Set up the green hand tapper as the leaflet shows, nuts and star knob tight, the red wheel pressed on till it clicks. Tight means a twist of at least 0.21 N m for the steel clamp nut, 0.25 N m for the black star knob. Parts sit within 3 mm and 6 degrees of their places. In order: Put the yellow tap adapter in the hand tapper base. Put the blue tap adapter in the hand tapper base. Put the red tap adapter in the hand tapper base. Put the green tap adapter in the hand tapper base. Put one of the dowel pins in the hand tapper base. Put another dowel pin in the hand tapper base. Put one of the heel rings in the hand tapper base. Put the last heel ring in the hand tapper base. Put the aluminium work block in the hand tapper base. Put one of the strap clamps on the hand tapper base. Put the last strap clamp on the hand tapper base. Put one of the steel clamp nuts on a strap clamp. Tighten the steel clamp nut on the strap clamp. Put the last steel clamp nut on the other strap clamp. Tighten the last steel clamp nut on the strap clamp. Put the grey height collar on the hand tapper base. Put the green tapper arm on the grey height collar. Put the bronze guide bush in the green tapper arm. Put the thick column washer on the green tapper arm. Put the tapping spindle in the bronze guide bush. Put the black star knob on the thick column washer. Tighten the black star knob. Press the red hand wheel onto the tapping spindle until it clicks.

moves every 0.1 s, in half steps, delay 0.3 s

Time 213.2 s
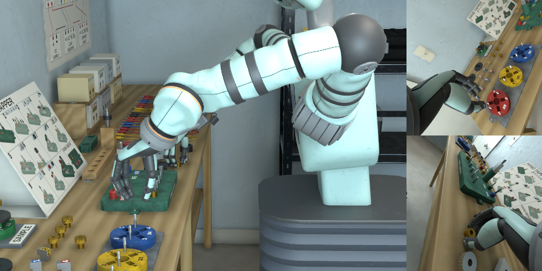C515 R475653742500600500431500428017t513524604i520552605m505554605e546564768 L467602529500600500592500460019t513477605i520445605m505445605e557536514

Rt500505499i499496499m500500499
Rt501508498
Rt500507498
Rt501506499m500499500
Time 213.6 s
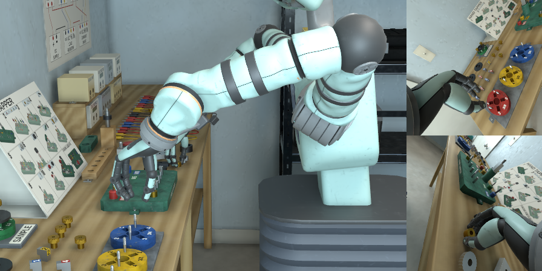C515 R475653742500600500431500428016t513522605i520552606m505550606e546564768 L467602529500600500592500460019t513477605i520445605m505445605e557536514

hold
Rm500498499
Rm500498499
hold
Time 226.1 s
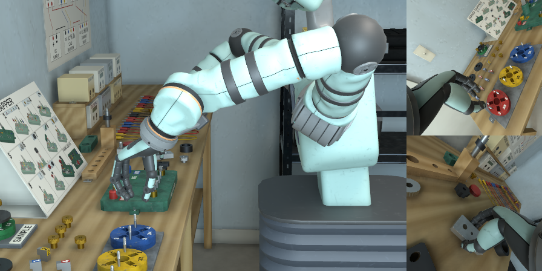C515 R460653765500600500466500594034t513515605i520561606m505561605e526566762 L467602529500600500592500460019t513477605i520445605m505445605e557536514

Rt501513498i500492499m500495499
hold
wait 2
R502486500
R502476500
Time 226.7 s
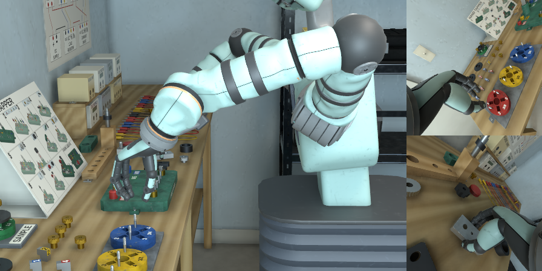C515 R460653765500600500466500594031t513517604i521560606m506561605e526566762 L467602529500600500592500460019t513477605i520445605m505445605e557536514

R502466498500498500500
R501458494500494500500
R502448478500486500500
R502442456500476500500e518470501
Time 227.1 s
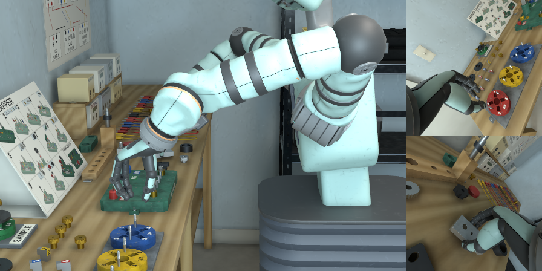C515 R460650765500600500466500594031t513517604i521560606m506561605e528564762 L467602530500600500592500460019t513477605i520445605m505445605e557536514

R505452432500468500500
R506464412500466500500
R504474403500466498500
R502482401500464498500
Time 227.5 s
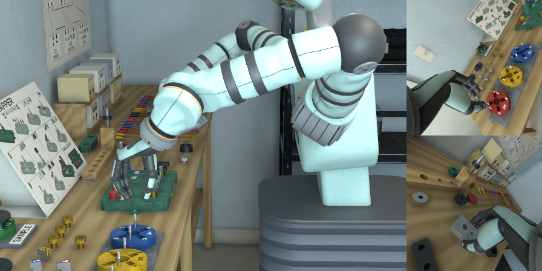C515 R460639758499600500453500588031t513517604i521560606m506561605e532558763 L467602530500600500592500460019t513477605i520445605m505445605e557536514

R505486399498464500500
R506486399498464500500
R505486399498464500500e467490482
R504486401498464500500
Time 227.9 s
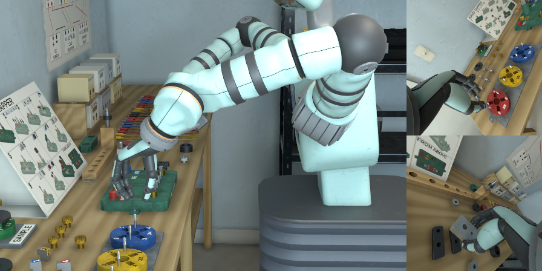C515 R461634737500600501431499572031t513517604i521560606m506561605e530557761 L467602529500600500592500460019t513477605i520445605m505445605e557536514

R504486401498464500500
R504488401500464500500
R506490401500464500500
R506492401498466500500
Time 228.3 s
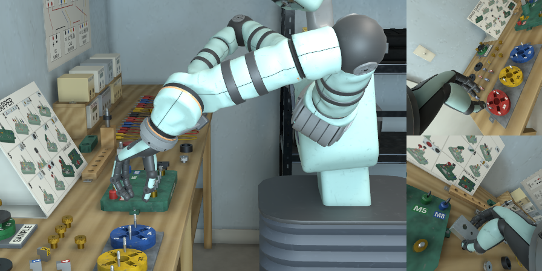C515 R462632714500600500414500550031t513517604i521560606m506561605e522556757 L467602529500600500592500460019t513477605i520445605m505445605e557536514

R505502407498468500500
R505514418498468500500e454510461
R505526440498474500500
R503532464498480500500
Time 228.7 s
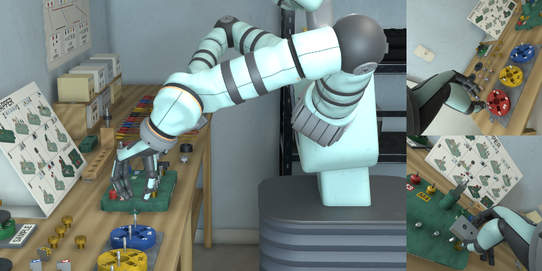C515 R463631692500600501403500525031t513517604i521560606m506561605e511557749 L467602529500600500592500460019t513477605i520445605m505445605e557536514

R503528484498488500500
R503518496
R502510500
Rt502513498i498492498
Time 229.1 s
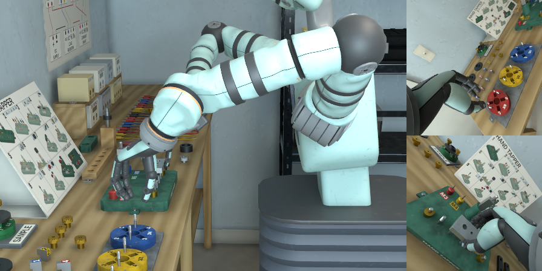C515 R464637680500600500400500507031t513517604i521560606m506561605e505561744 L467602529500600500592500460019t513477605i520445605m505445605e557536514

hold
hold
hold
R504496503500498500500
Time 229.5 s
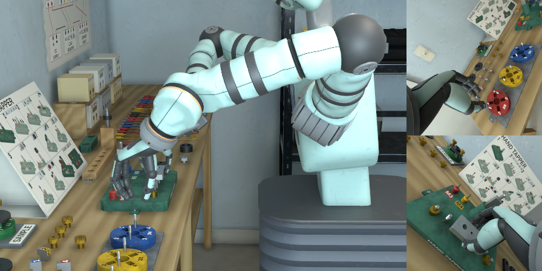C515 R464639680500600500400500507031t513517605i520560606m506561605e505562744 L467602529500600500592500460019t513477605i520445605m505445605e557536514

hold
R502496500
hold
hold
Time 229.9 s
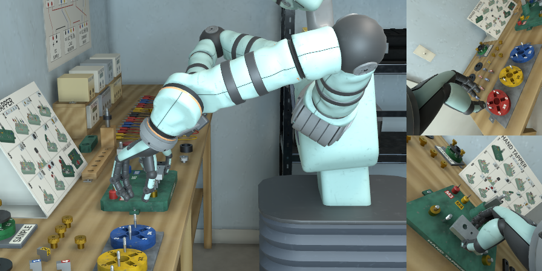C515 R464639680500600500400500506031t513517605i520560606m506561605e505562744 L467602529500600500592500460019t513477605i520445605m505445605e557536514

R502504502
R500508502498500500500
R500506502
R502504502
R502502500
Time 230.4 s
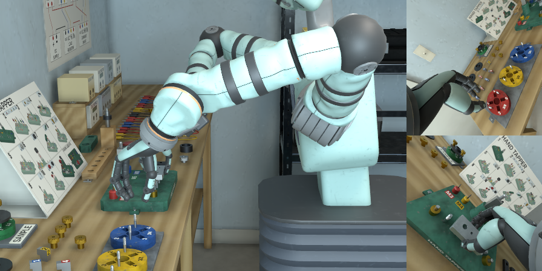C515 R464640680501600500400501506031t513517605i520560606m506561605e505563744 L467602529500600500592500460019t513477605i520445605m505445605e557536514

R502502500
R504502501
R504502501
R502502502
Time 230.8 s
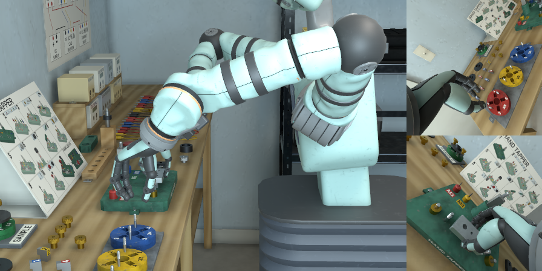C515 R464642680501600499400501506031t513517605i520560606m506561605e504564744 L467602529500600500592500460019t513477605i520445605m505445605e557536514

hold
hold
hold
R502506500
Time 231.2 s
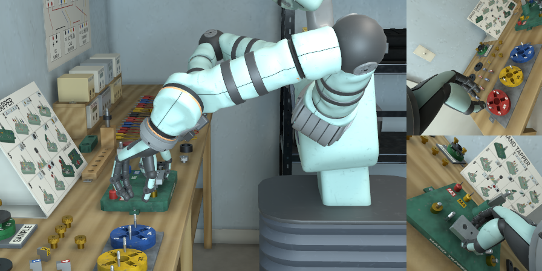C515 R464643680501600499400501506031t513517605i520560606m506561605e504565744 L467602529500600500592500460019t513477605i520445605m505445605e557536514

R502516500
R502514502
R502510502
hold
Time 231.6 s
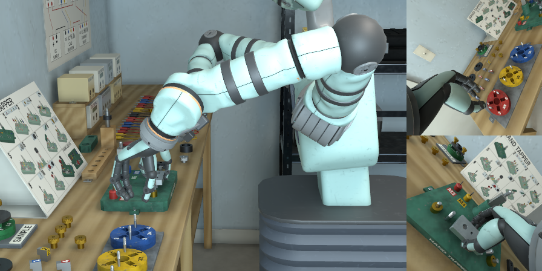C515 R464644680501600499400501506031t513517605i520560606m506561605e504567744 L467602529500600500592500460019t513477605i520445605m505445605e557536514

Rt500513497i500493498
hold
hold
Rt500507499i500497500m500498499
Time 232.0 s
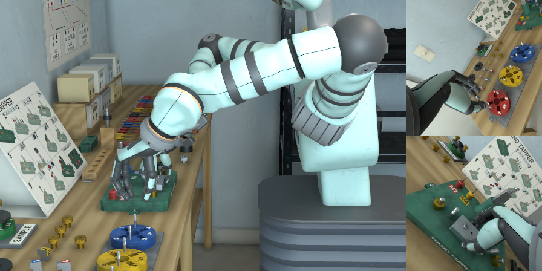C515 R464646680501600499400501506031t513516605i520560606m506561605e504568744 L467602529500600500592500460019t513477605i520445605m505445605e557536514

R502498500t500500501i499500500m500499500
Rt500499500i499501500m500501500
Rt500499500i499502500m500502500
Rt500498500i500502500m500503500
Rt500498500i500503500m500503500
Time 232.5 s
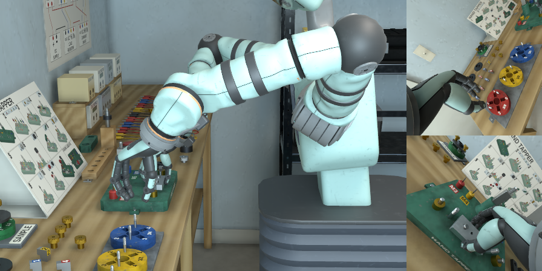C515 R464647680501600499400501506033t513515605i520561606m506561605e503568743 L467602529500600500592500460019t513477605i520445605m505445605e557536514

Rt500495500i500506500m500505500
Rt500496500
Rt500498500m500503500
hold
hold
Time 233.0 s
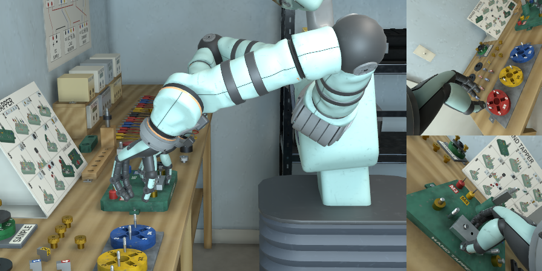C515 R464647680501600499400501506043t513511605i520567605m506567605e503568743 L467602529500600500592500460019t513477605i520445605m505445605e557536514

hold
R502484502
R502472502
R501468504500490500500
R502466509498480500500
R503464519498472500500
